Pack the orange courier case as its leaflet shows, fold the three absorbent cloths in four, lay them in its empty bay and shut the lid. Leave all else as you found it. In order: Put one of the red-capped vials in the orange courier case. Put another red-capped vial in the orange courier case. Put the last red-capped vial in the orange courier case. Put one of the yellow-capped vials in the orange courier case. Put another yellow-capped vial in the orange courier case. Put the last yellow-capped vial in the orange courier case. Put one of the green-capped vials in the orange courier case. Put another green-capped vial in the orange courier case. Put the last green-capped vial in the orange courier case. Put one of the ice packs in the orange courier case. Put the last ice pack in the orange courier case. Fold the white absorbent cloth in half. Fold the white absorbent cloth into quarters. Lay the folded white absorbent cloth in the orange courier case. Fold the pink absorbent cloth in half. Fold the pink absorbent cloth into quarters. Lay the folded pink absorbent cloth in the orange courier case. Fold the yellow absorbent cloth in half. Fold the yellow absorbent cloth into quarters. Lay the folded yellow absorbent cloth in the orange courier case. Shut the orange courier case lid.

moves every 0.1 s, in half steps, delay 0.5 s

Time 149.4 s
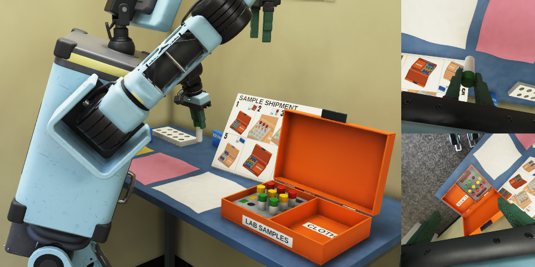C516 R536526560500600499485501599110e508507498 L502612650520597516439500579023e443568701

L549504409498532498500e587506445
L546504407500530500500
L544502406500526500500
L542502404500524500500
L540506404498520500500
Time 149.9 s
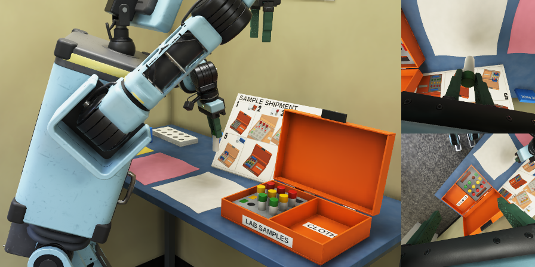C516 R536526560500600499485501599110e508507498 L516612625524597509465500594023e473573690

L538506404498518500500
L536506404500518500500e555498421
L532508404500518500500e547496421
L529510408498516500500e539502422
L527518421498514500500e528508434
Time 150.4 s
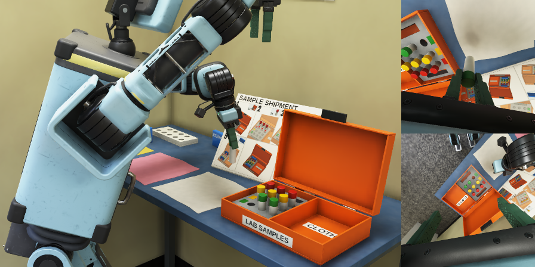C516 R536526560500600499485501599110e508507498 L528614598525597503488500599023e495575670

L519532443498512500500e517514453
L512542467
L507550486500502498500
L502550496
L500542498
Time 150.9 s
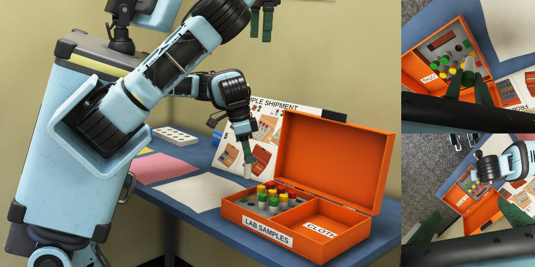C516 R536526560500600499485501599110e509507498 L537617573525597499504500600023e507575648

L500528500
L500512500
hold
hold
L498502502500500502500
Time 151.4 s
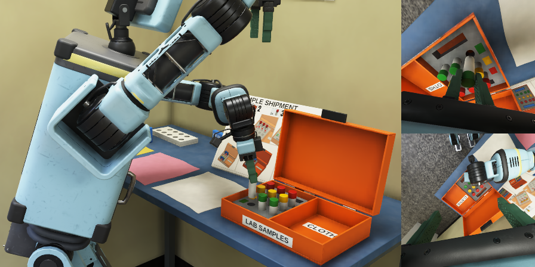C516 R536526560500600499485501599110e508507498 L538630568525597498507500600023e507582644

L498504502
L500508502498500502500
L500510500
L500508500
L500506500
L500506500
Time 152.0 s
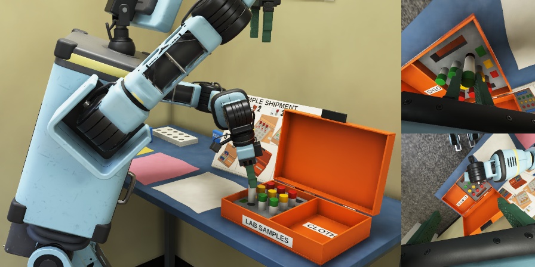C516 R536526560500600499485501599110e508507498 L538631568525597498507500600023e507583645

L500506500
L500508500
L500508500
hold
hold
